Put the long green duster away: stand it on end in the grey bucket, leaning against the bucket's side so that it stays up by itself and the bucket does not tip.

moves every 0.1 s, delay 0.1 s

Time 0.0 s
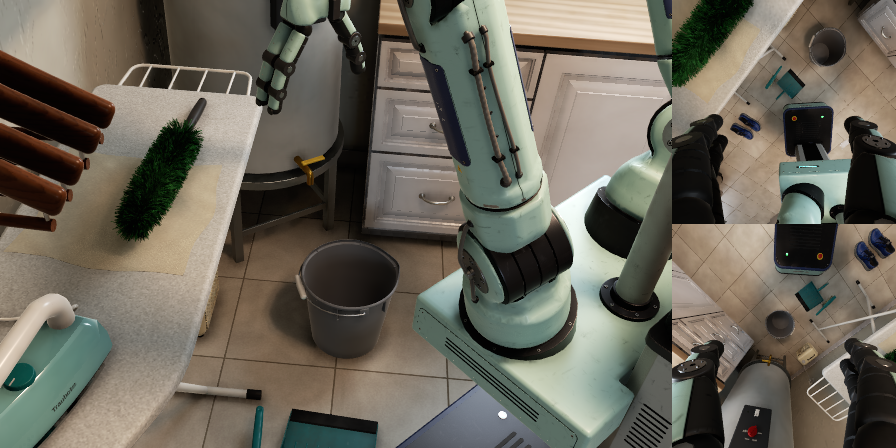C542 R547637584500600500424500435152t500408677i515590678m485590678e627577546 L500650505500600500576500565152t500592677i515409678m485409678e531566422

hold
L496503505501502501500t500496500i500504500m500504500
L488508513501505501500t500493500i500508500m500508500
L480513522502508502500t500490500i500510500m500510500
L473518529503510503500t500490500i500510500m500510500
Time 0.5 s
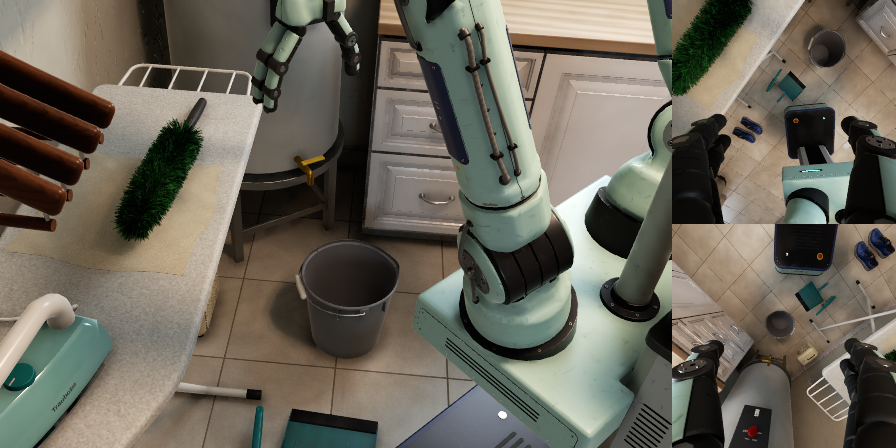C542 R547637584500600500424500435152t500408677i515590678m485590678e627577546 L497652508499600501579500561148t500587677i515416678m485416678e530567425

L469520534504512504500t500491500i500510500m500510500
L467521536504514504500t500493500i500510500m500510500
L466522537504514505500t500494500i500511500m500511500
L465523537505514505500t500494500i500511500m500511500
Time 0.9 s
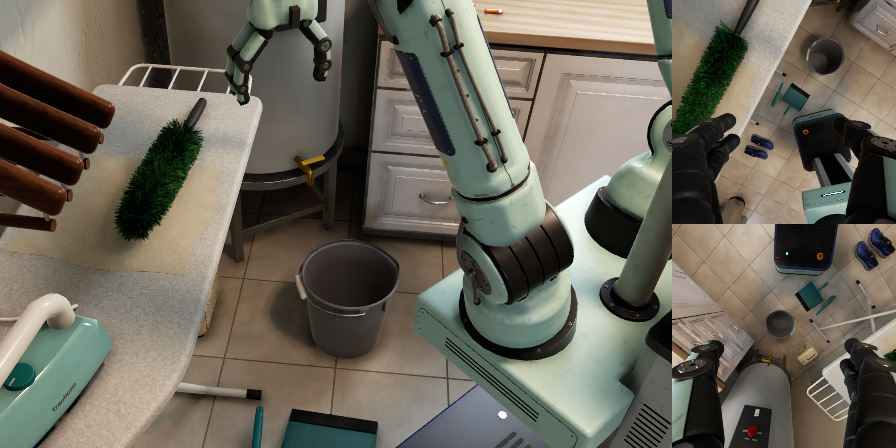C542 R547637584500600500424500435152t500408677i515590678m485590678e627577546 L483660522495600506589502546125t500575677i515428678m485428678e523571437

L465522537505514505500t500493500i500511500m500511500
L465522537505514505500t500493500i500511500m500511500
L466522537505514505500t500492500i500511500m500511500
L466522537505514505500t500492500i500511500m500511500
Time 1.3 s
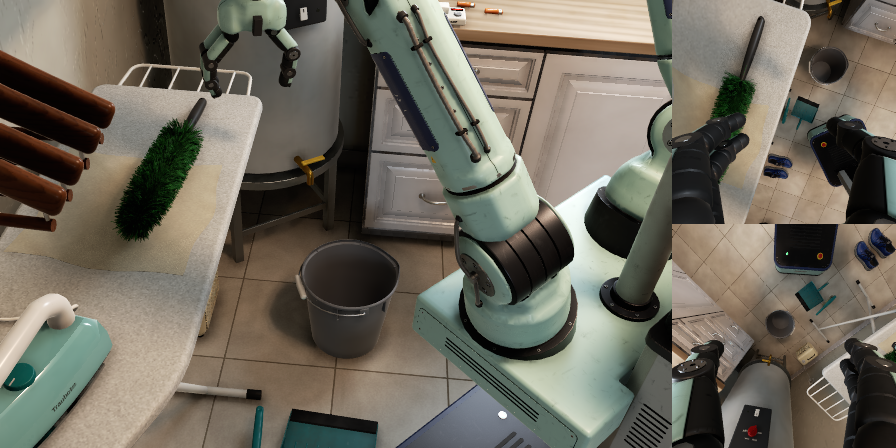C542 R547637584500600500424500435152t500408677i515590678m485590678e627577546 L468670537490599513596506528103t500567677i515442678m485442678e515579449

L465522537505514505500t500491500i500512500m500512500
L465523537505514505500t500491500i500512500m500512500
L466522536505513504500t500491500i500511500m500511500
L468520534504512504500t500491500i500505500m500505500
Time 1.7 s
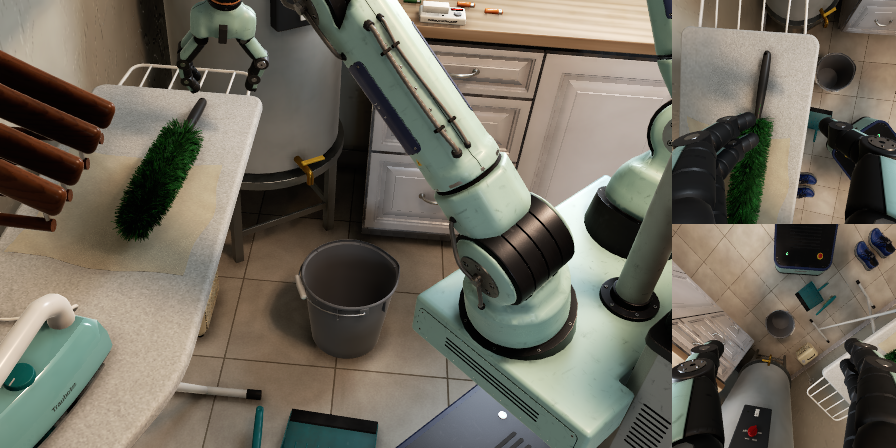C542 R547637584500600500424500435152t500408677i515590678m485590678e627577546 L452680554488597521599511506076t500555677i515457678m485457678e504594464

L472517530504511504500t500491500i500504500m500504500
L477515527504510504500t500490500
L480512521503508503500t500494500i500501500m500501500
L484509516503506503500t500492499i500508499m500508499
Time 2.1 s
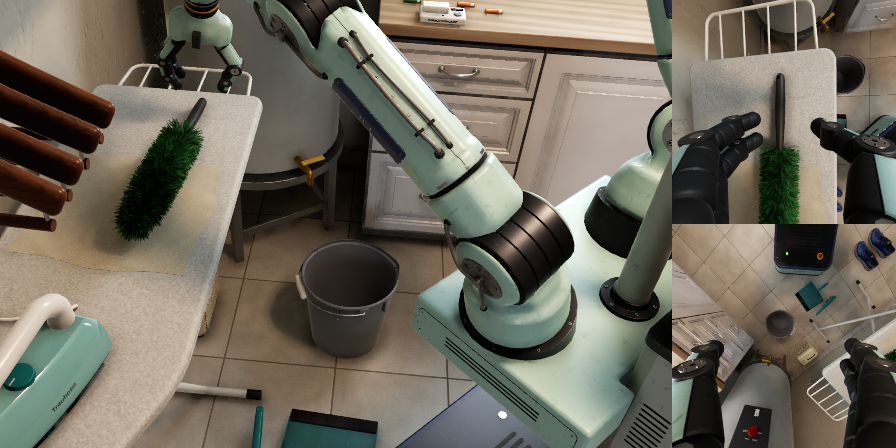C542 R547637584500600500424500435152t500408677i515590678m485590678e627577546 L442686563487596526599515494063t500545677i515460678m485460678e499604471

L490505510502504502500t500498500i500501500m500501500
Lt500497500
L500500501
hold
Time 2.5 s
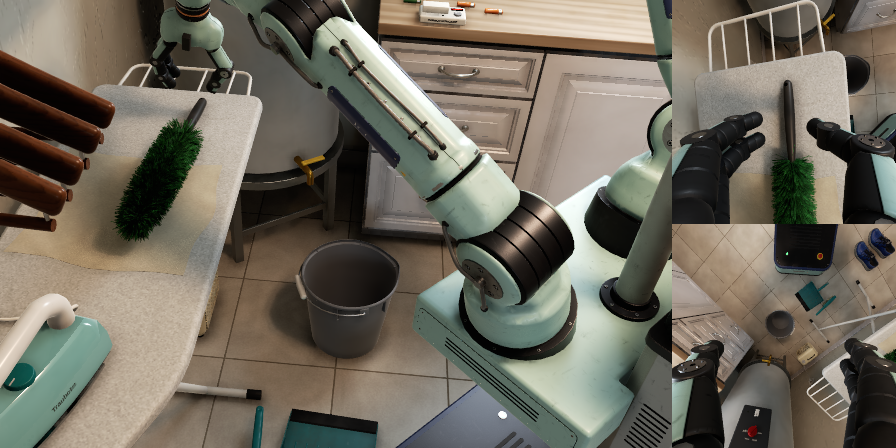C542 R547637584500600500424500435152t500408677i515590678m485590678e627577546 L439688567486595528598517489056t500541677i515462678m485462678e497610474

L500500500
L500502500t500497500i500503500m500503500
L500512499497499501500t500494500i500506500m500506500
L500523497493499501500
L500531498491498501500t500494500i500506500m500506500e501520517
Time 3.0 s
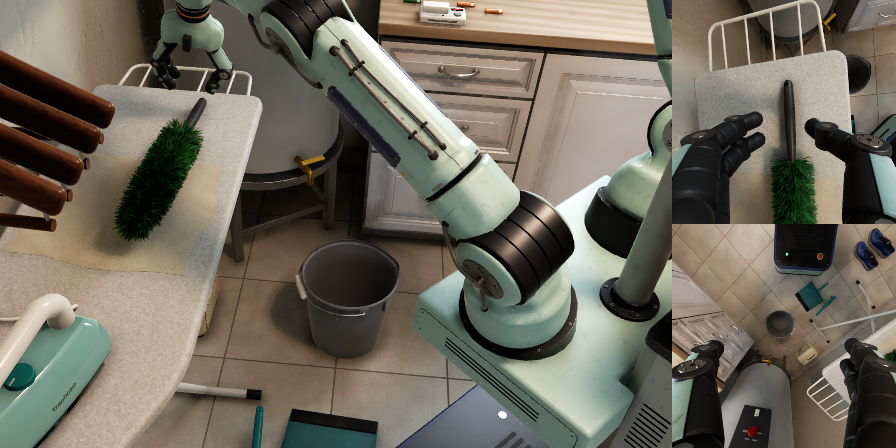C542 R547637584500600500424500435152t500408677i515590678m485590678e627577546 L438690567486595527598518490051t500538677i515464678m485464678e497611475

L499532498491498501500t500494500i500506500m500506500
L499529500494499501500t500494500i500506500m500506500
L498525501t500494500i500506500m500506500
L498519502t500494500i500506500m500506500
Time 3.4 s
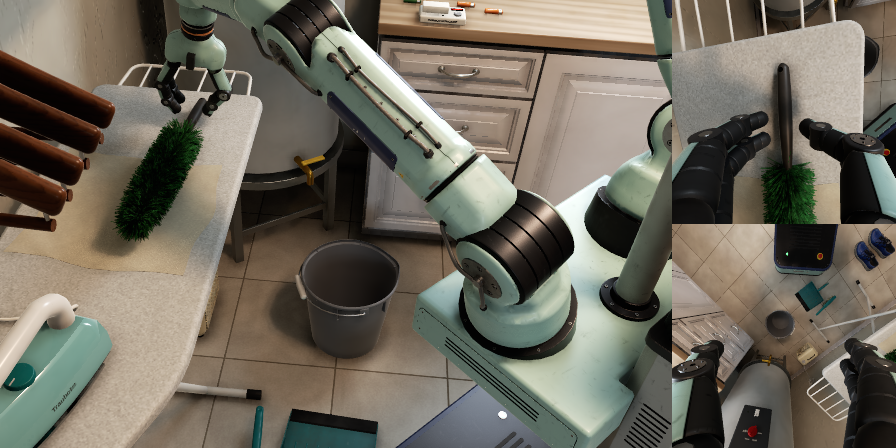C542 R547637584500600500424500435152t500408677i515590678m485590678e627577546 L438703566485598516598517490037t500531677i515471678m485471678e497619482

L497514502t500494500i500506500m500506500
L499508501t500494500i500506500m500506500
Lt500494500i500506500m500506500
L499500500t500494500i500506500m500506500
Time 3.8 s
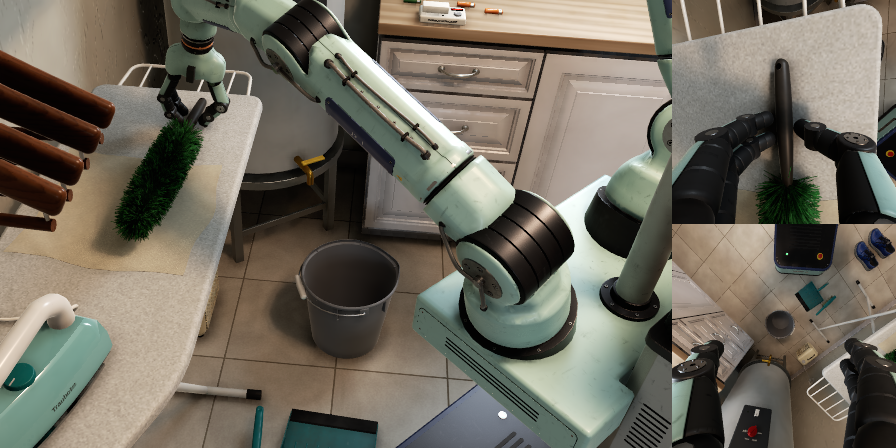C542 R547637584500600500424500435152t500408677i515590678m485590678e627577546 L437709566485598515598517490023t500523677i515478678m485478678e497623484

Lt500499499i500502499m500501499
L500501501t500487495i500509496m500510496
Lt500476489i500518492m500518492
L500501500t500469484i500524490m500524490
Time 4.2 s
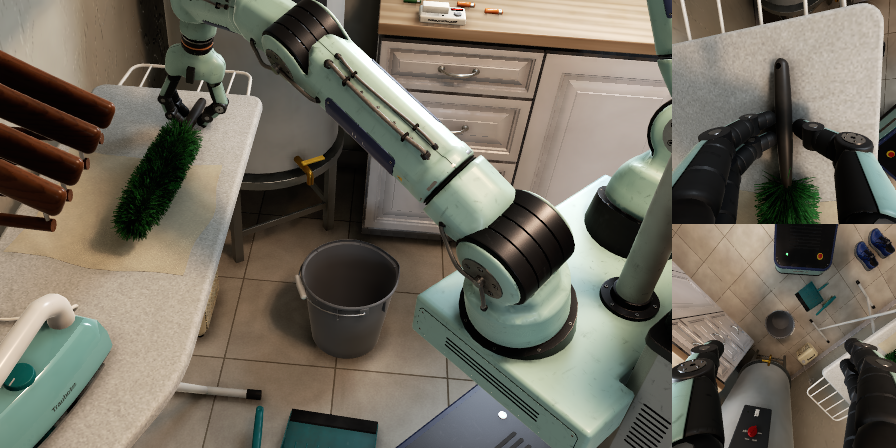C542 R547637584500600500424500435152t500408677i515590678m485590678e627577546 L437709567484598515598517490018t500521677i515481678m485480678e497623484

Lt500470485i500523490m500524490
hold
Lt500472486i500524490
hold
L502493498
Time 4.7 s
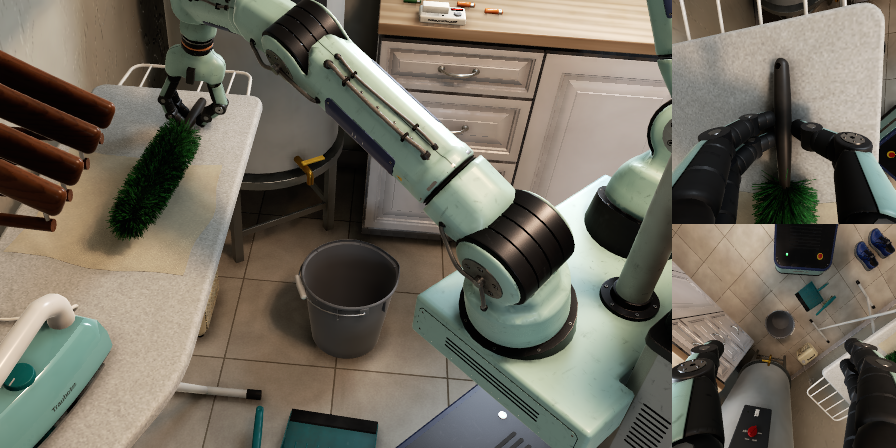C542 R547637584500600500424500435152t500408677i515590678m485590678e627577546 L437710566484598515598517490016t500519676i515481678m485480678e497623484

L504483495
L510471492
L517463490
L528464490500501500500
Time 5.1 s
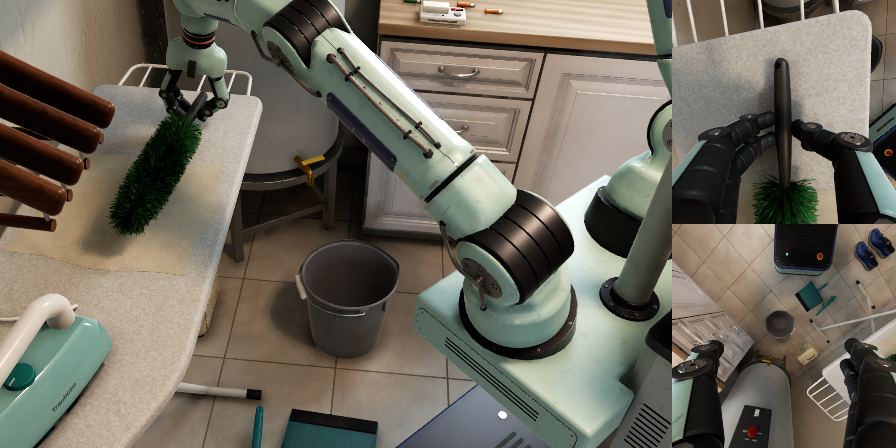C542 R547637584500600500424500435152t500408677i515590678m485590678e627577546 L439703565484598516598517490016t500519676i515481678m485481678e498618481

L540474491501501499500
L551486494502502499500
L554494496503502499500
L556498498503502498500e514474483
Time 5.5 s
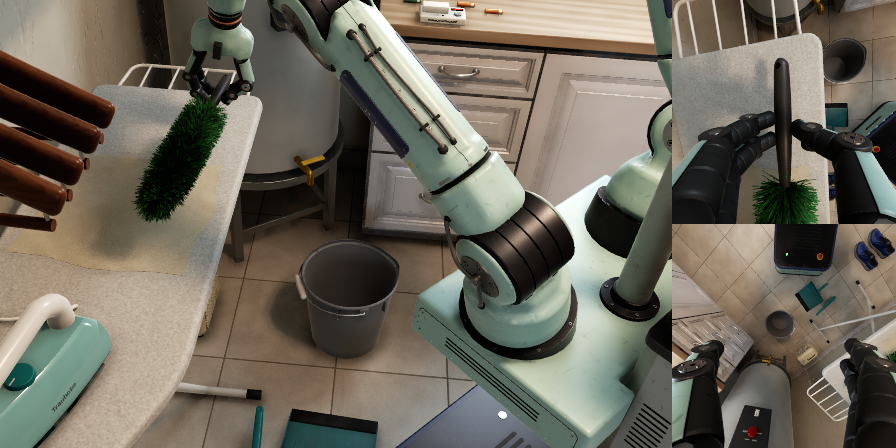C542 R547637584500600500424500435152t500408677i515590678m485590678e627577546 L454692562485597518598518489016t500519676i515481678m485480678e504601473

L556500498503502498500e513478486
L555500498503502499500
L555500498503502499500
L555503502505503498500
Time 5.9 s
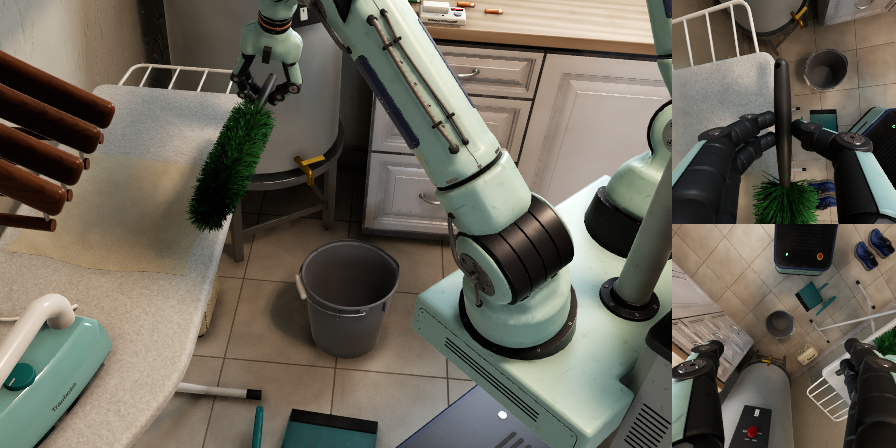C542 R547637584500600500424500435152t500408677i515590678m485590678e627577546 L478692562486596524598517487016t500519676i515481678m485481678e510590467

L553508508507504497500
L547516516510506497500
L540523524513507496500
L535528529515508496500
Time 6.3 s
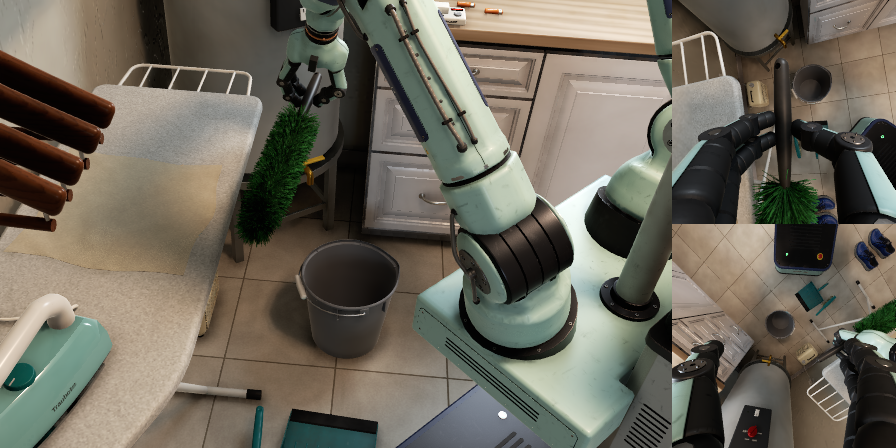C542 R547637584500600500424500435152t500408677i515590678m485590678e627577546 L499695566490593534597517483016t500519676i515481678m485481678e516586466

L532530531517509496500
L531530532517509496500
L530531533517509496500
L529531534517509496500
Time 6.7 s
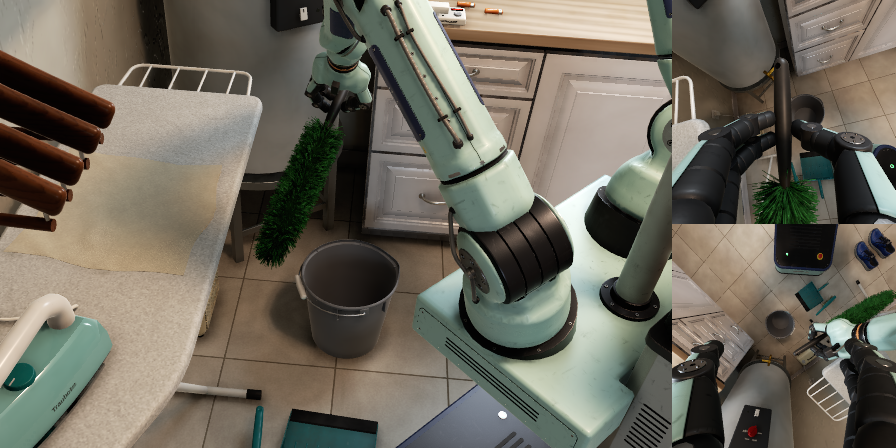C542 R547637584500600500424500435152t500408677i515590678m485590678e627577546 L513707580499584555595517475016t500519676i515481678m485481678e516591474

L529532534517509496500
L529531534518509496500e507535537
L529531534518509496500e504542536
L529532534518509496500
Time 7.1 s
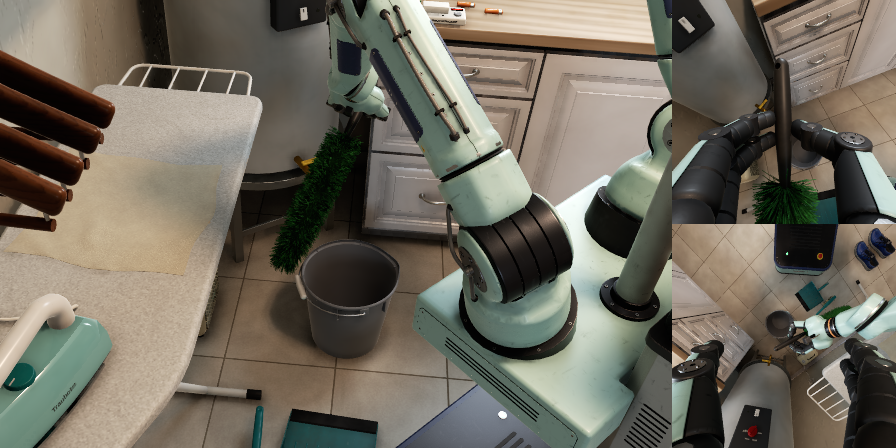C542 R547637584500600500424500435152t500408677i515590678m485590678e627577546 L526720595512568572593519467016t500519676i515481678m485481678e518603488

L528532534517509496500
L528532534517508497500
L528531534517508497500e495566524
L527530532517508497500e498569521
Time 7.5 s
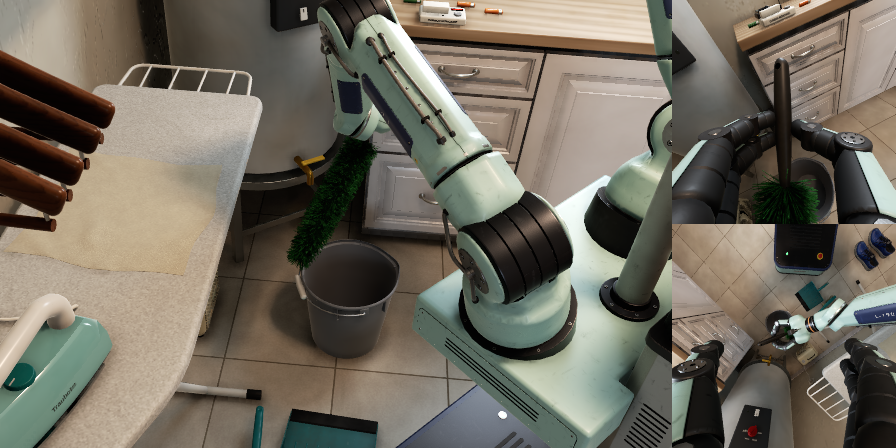C542 R547637584500600500424500435152t500408677i515590678m485590678e627577546 L538732610525548584589523461016t500519676i515481678m485481678e515625501

L525529531516508497500e500571517
L524529530515507497500e505572514
L521531527514506497500e512572511
L518531523512505498500
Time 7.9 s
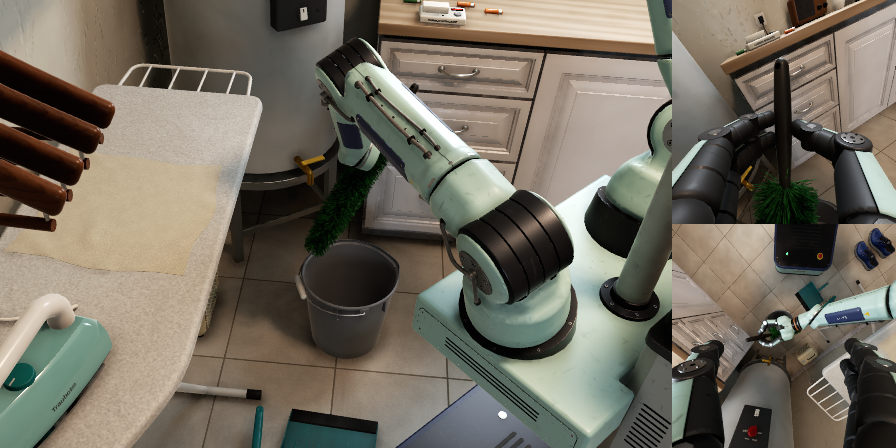C542 R547637584500600500424500435152t500408677i515590678m485590678e627577546 L550743623537528589585528456016t500519676i515481678m485481678e516653508

L512528517509504498500m500525489
L507521511506502499500
L502512505
hold
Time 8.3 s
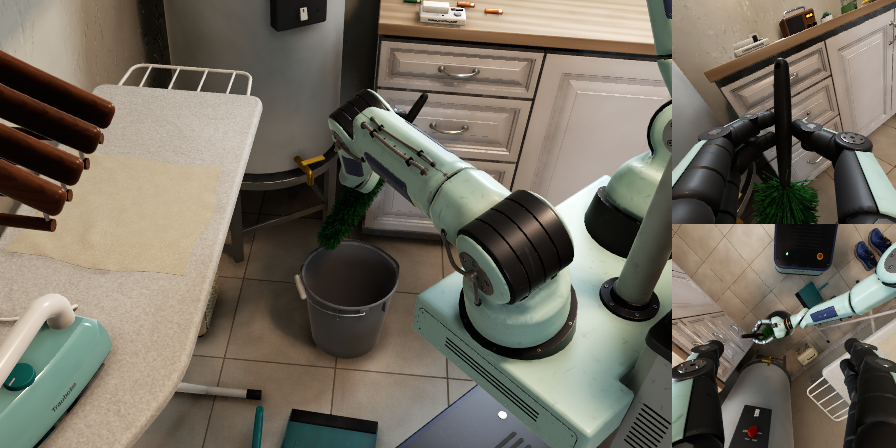C542 R547637584500600500424500435152t500408677i515590678m485590678e627577546 L556754631543515589583532454016t500519676i515481678m485481678e522676511

hold
L499501500
hold
R500501500 L500502500
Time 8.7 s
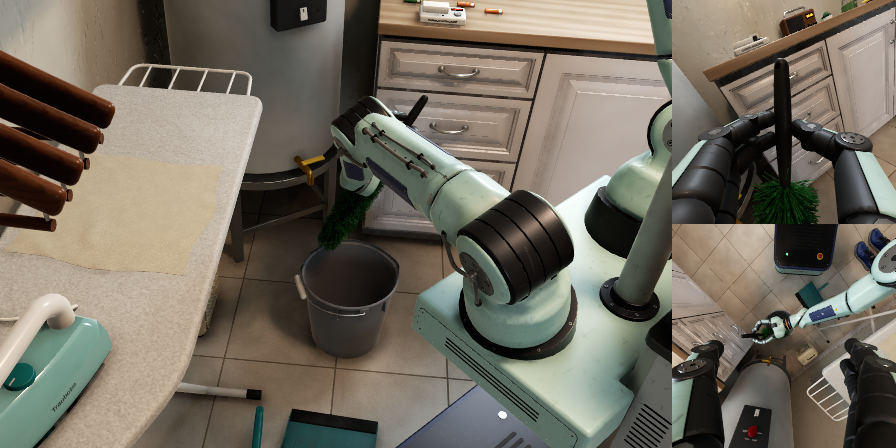C542 R547637584500600500424500435152t500408677i515590678m485590678e627577546 L556755631543514589583532455016t500519676i515481678m485481678e523678511

R500504500e500504500 L500504500e500504500
R500508500e500509500 L500508500e500508500
R500513500e500514500 L499512500e500512500
R500516500e500517500 L499515500e500516500
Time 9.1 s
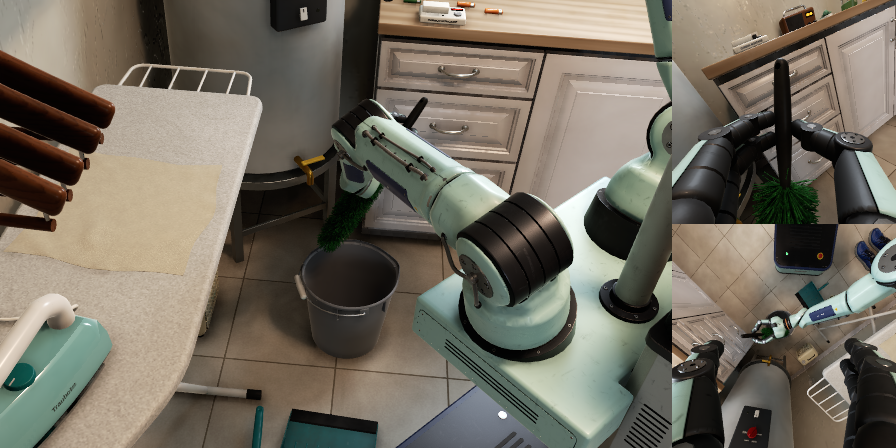C542 R547639584500600500424500435152t500408677i515590678m485590678e627579546 L556757631543515589583532455016t500519676i515481678m485481678e523680511

R500520499e500520500 L500519500e500520500
R500523500e501521500 L500523500e501524500
R500526500e501521500 L500527500e502527500
R500525500e501521500 L500525500e502526500
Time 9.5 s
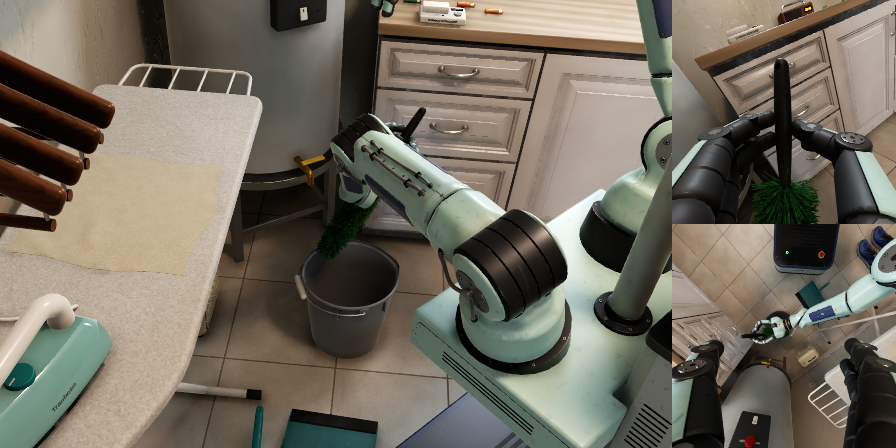C542 R547647584500600500424500435152t500408677i515590678m485590678e627587546 L556765631543515589583532455016t500519676i515481678m485481678e523688511

R500522499e501521500 L500522500e500522500
R500520499e500521500 L500520499t500473487i500524489e500520500
R501520500e500521500 L500520499e500520500
R500520500e500521500 L500519500e500520500
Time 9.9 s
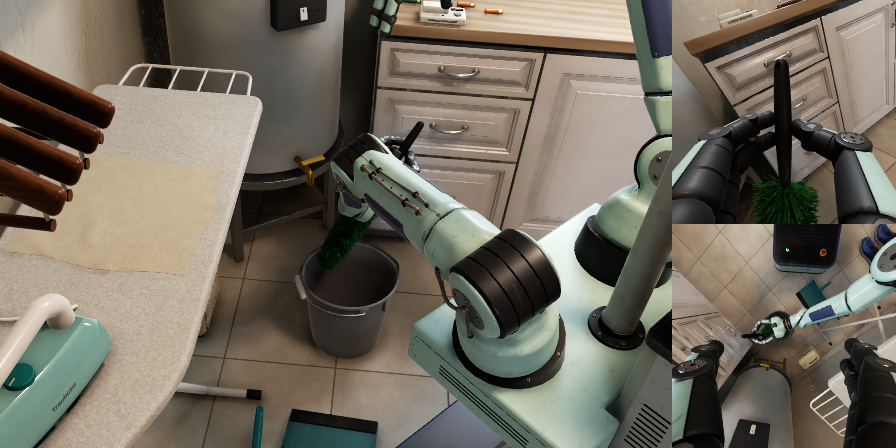C542 R547658584500600500424500435152t500408677i515590678m485590678e627598546 L556776631543514589583532455016t500519676i515481678m485481678e523700511

R500520500e500521500 L500520500e500521500
R500520500e500521500 L500520500e500521500
R500520500e500521500 L500520500e500520500
R500521500e500521500 L500521500e501521500
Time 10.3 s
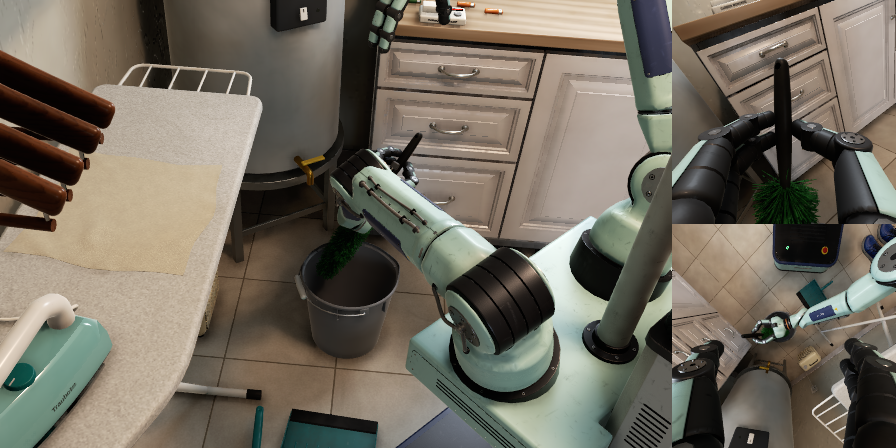C542 R547667584500600500424500435152t500408677i515590678m485590678e627606546 L556785631543514589583532455016t500519676i515481678m485481678e523709511

R500521499e500521500 L500521500e501521500
R500521499e500521500 L500520500e500521500
R500520500e500521500 L500519500e500520500
R500520500e500521500 L500520500e500520500
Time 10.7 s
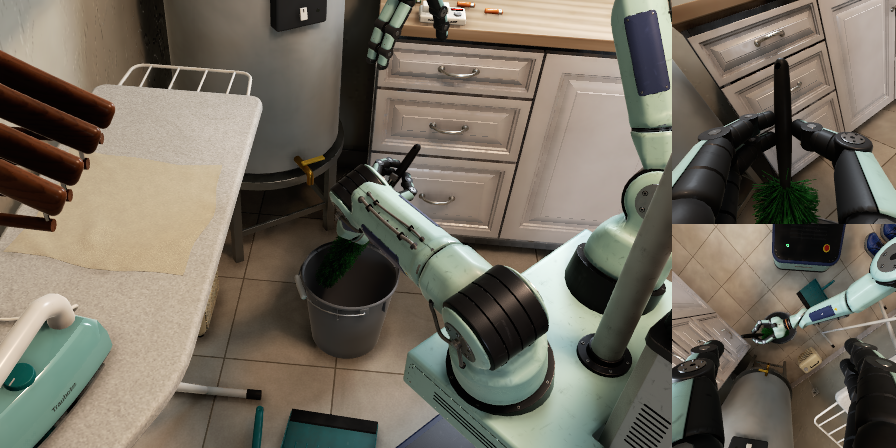C542 R547674584500600500424500435152t500408677i515590678m485590678e627613546 L556792631543514589583533455016t500519676i515481678m485481678e523715511

R500521500e500521500 L500522500e500522500
R500521500e500521500 L501521500e500522500
R500520500e500521500 L500520499e500520500
R500519500e500521499 L500519500e500519500
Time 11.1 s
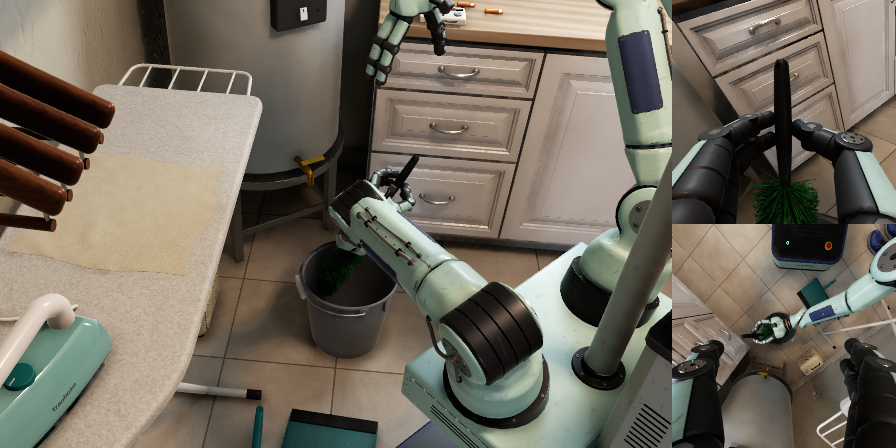C542 R547683584500600500424500435152t500408677i515590678m485590678e627622546 L556801631543514589583533455016t500519676i515481678m485481678e523724510

R500521499e500521499 L500521500e500521500
R500522499e500521500 L500522500e500522500
R500521500e500521500 L500520500e500521500
R500520500e500521500 L500520500e500520500
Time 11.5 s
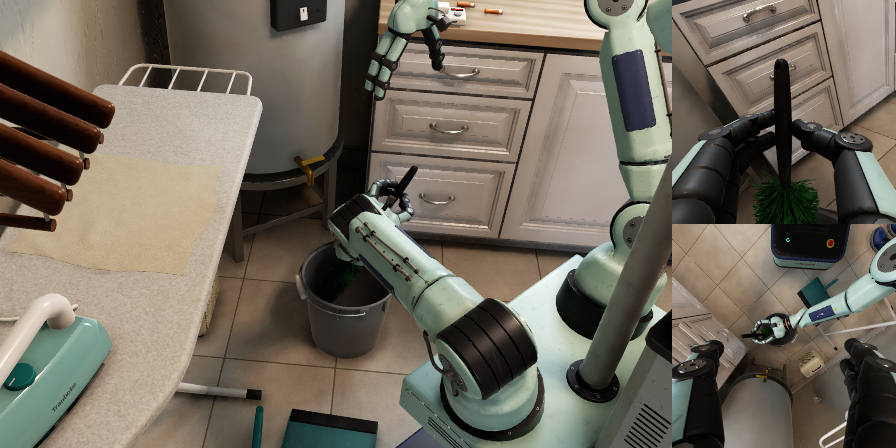C542 R547692584500600500424500435152t500408677i515590678m485590678e627630546 L556810631543514589583532455016t500519676i515481678m485481678e523733511

R500520500e500521500 L500520500e500520500
R500520500e500521500 L500520500e500520500
R500521500e500521500 L500520500e500521500
R500521500e500521500 L500520500e500521500
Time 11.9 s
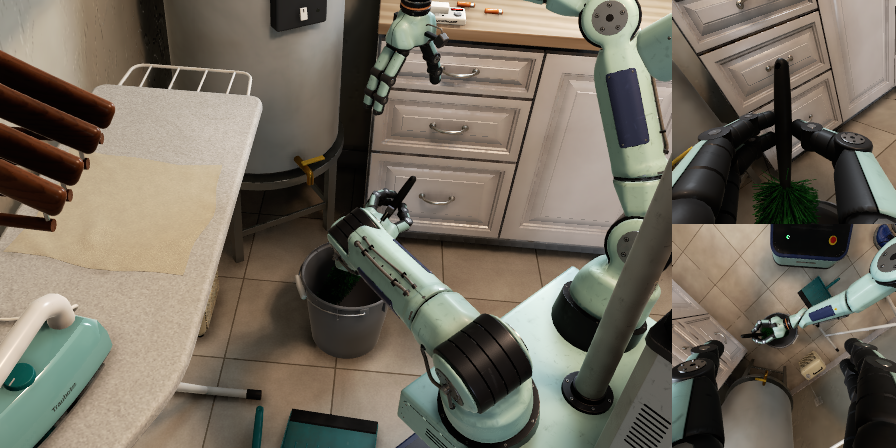C542 R547700584500600500424500435152t500408677i515590678m485590678e627639546 L556819631543514589583532455016t500519676i515481678m485481678e523742511

R500520500e500521500 L500520500e500520500
R500520500e500521500 L500520500e500520500
R500521499e500521500 L500521499e500521500
R500520500e500521500 L500520500e500520500
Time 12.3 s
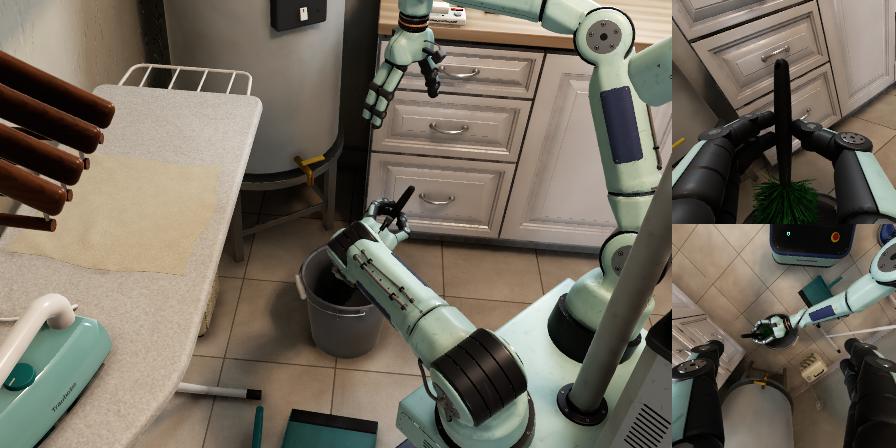C542 R547709584500600500424500435152t500408677i515590678m485590678e627648546 L556827631543514589583532455016t500519676i515481678m485481678e523750511

R501516500e500521499 L500516500e499516501
R500512500e499518499 L500511500e499512501
R500507499e499511499 L500507500e499508500
R500503500e500504500 L500503500
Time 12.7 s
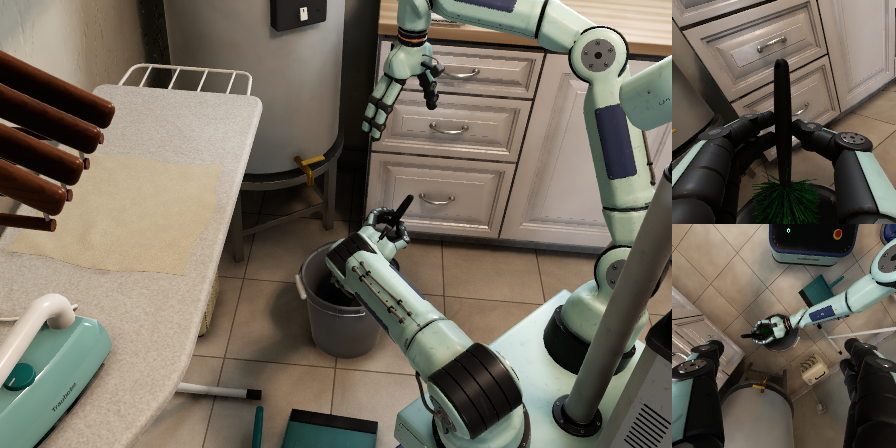C542 R547716584500600500424500435152t500408677i515590678m485590678e627656546 L556834631543514589583532455016t500519676i515481678m485481678e523757511

hold
hold
hold
L502511501499500502500
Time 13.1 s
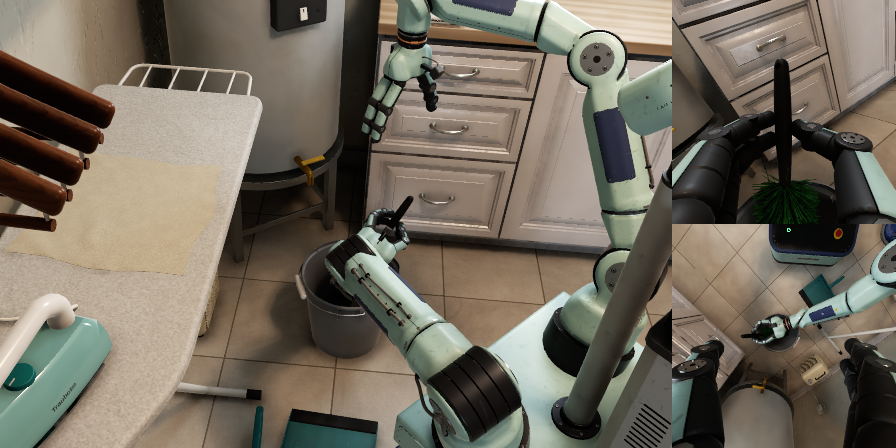C542 R547717584500600500424500435152t500408677i515590678m485590678e627657546 L556835631543514589583533455016t500519676i515481678m485481678e523758511

L505521502498500504500
L507529503498501505500
L507531503498500506500
L507530503498500506500
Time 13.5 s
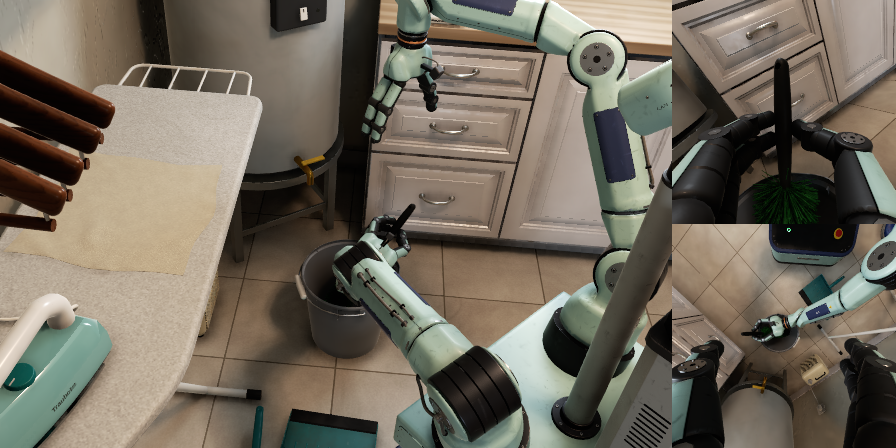C542 R547717584500600500424500435152t500408677i515590678m485590678e627657546 L558844632543519589581536453016t500519676i515481678m485481678e527763511

L507525502498500505500
L504519502498500504500
L503514501
L502508501
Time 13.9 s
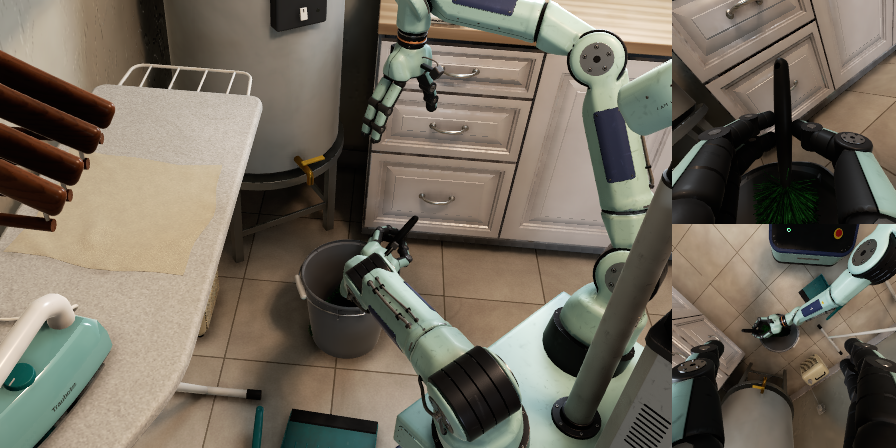C542 R547717584500600500424500435152t500408677i515590678m485590678e627657546 L560854633542524588578539452016t500519676i515481678m485481678e533771512

L501503500499499501500
L500500500
hold
hold
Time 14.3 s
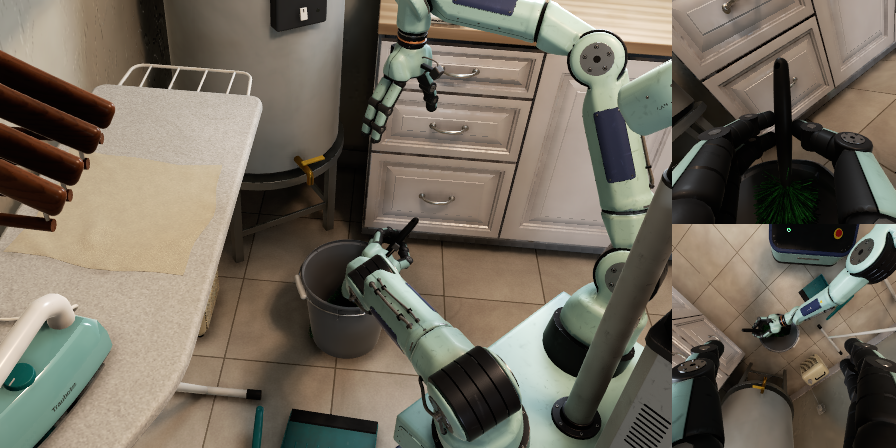C542 R547717584500600500424500435152t500408677i515590678m485590678e627657546 L561855633541525588579540452016t500519676i515481678m485481678e534773512

L500500501t500486494i500513495m500513495
L501500502t500499500i500501500m500501500
Lt500501500i500499500m500499500
hold
L499500500t500500499i500499500m500499500
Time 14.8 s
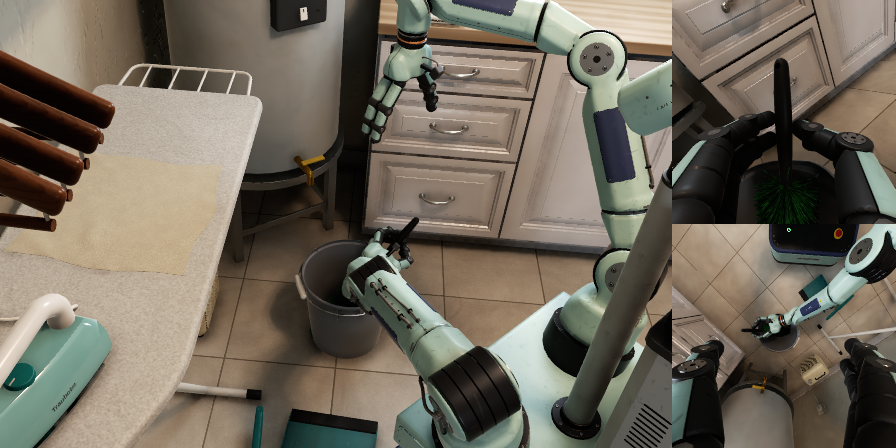C542 R547717584500600500424500435152t500408677i515590678m485590678e627657546 L561855634541525588578540452019t500522677i515480678m485480678e535773512

L499499498
L496494492t500504500i500495500m500495500
L493487486t500509500i500491500m500491500
L489480479t500513500i500489500m500489500
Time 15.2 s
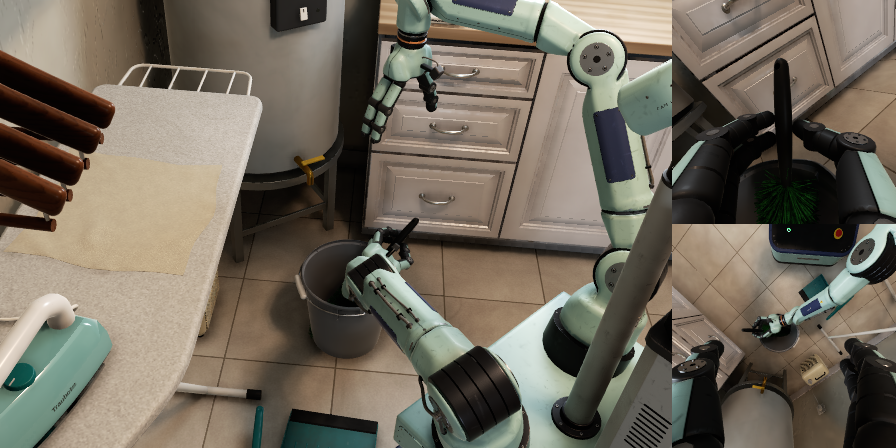C542 R547717584500600500424500435152t500408677i515590678m485590678e627657546 L560855632540525588579540452022t500523676i515478678m485478678e533771512

L487476474t500513500i500488500m500489500
L485473471t500511500i500489500m500489499e469459495
L484472470t500510501i500488500m500489500e470461492
L486474472t500511500i500488500m500488500e475464491
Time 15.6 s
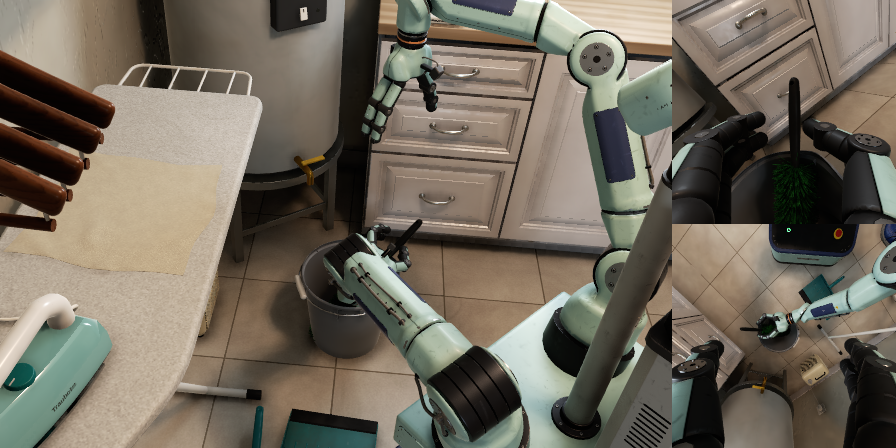C542 R547717584500600500424500435152t500408677i515590678m485590678e627657546 L555845622540525588579540453050t500538676i515465678m485465678e520755510

L488477475t500511500i500488500m500488500e479471491
L491482480t500512500i500488500m500488500e483477491
L492485484t500510500i500490500m500490500e487482492
L495491491t500506500e493492496
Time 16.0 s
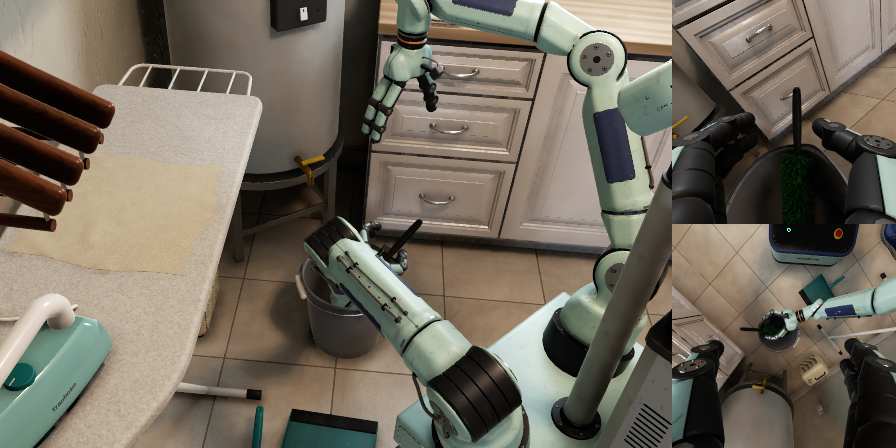C542 R547717584500600500424500435152t500408677i515590678m485590678e627657546 L551836611540525588579540453077t500551677i515451678m485451678e511742506

Le498498499
hold
L500499500
hold
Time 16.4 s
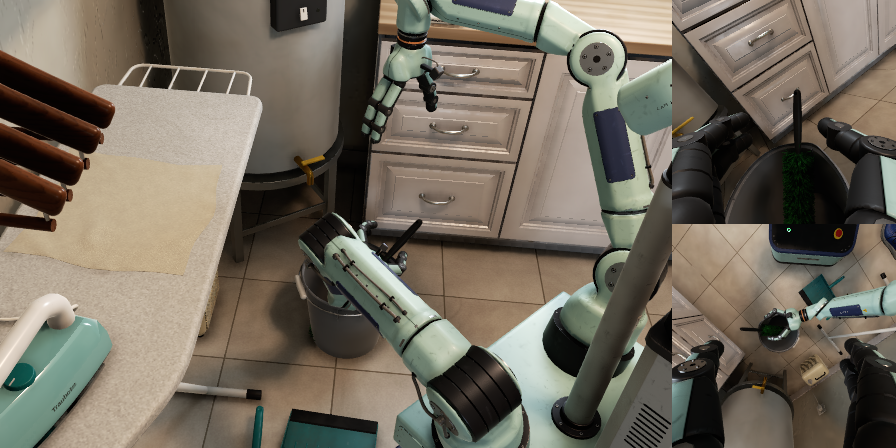C542 R547717584500600500424500435152t500408677i515590678m485590678e627657546 L549833609540525588579540452089t500556677i515445678m485445678e510739505

hold
hold
hold
hold
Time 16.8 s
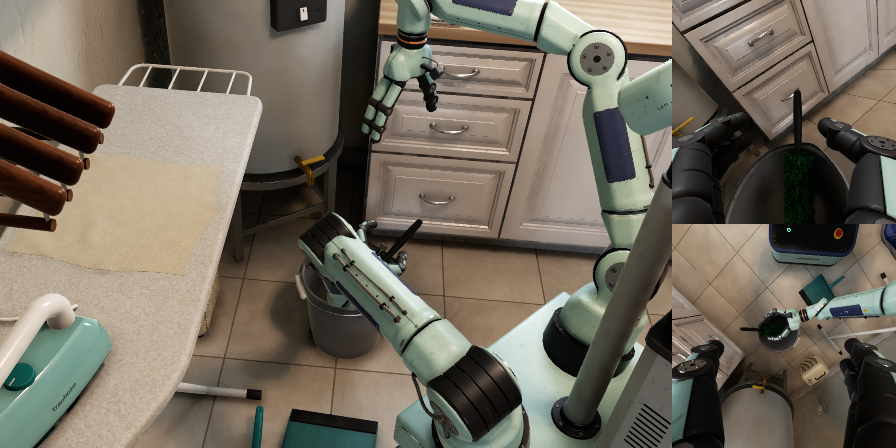C542 R547717584500600500424500435152t500408677i515590678m485590678e627657546 L549833609540525588578540452089t500556677i515445678m485445678e510739505

hold
hold
hold
hold
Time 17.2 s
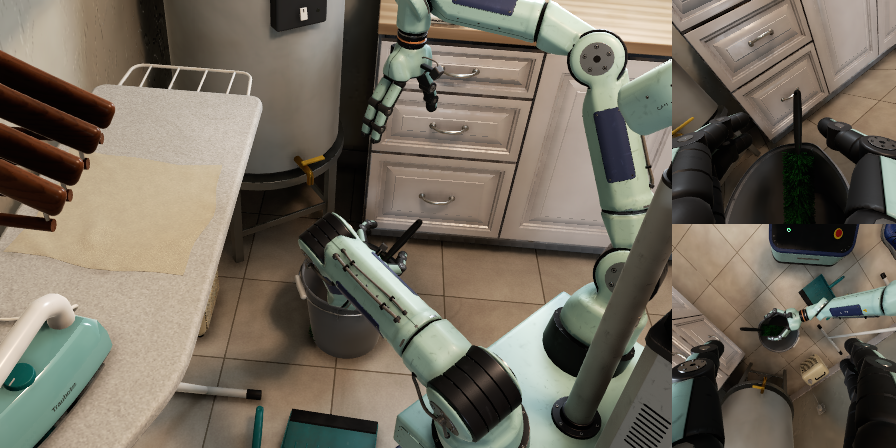C542 R547717584500600500424500435152t500408677i515590678m485590678e627657546 L549833609541525588578540452089t500556677i515445678m485445678e510739505

done
